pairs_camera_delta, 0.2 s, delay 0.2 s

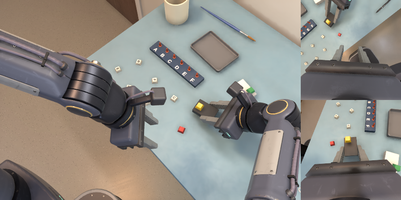R 161 33 784, -50 -4 87, 59 -75 30, 40. L 3 72 635, 46 40 79, -4 90 -43, 44. Camera 1573, -10 -43 -90

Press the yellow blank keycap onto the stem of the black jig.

R: position x=+2 y=+5 z=+22 rotation rx=+0.5 ry=+0.1 rz=+0.5 grip=-40 | L: position x=+0 y=+0 z=+0
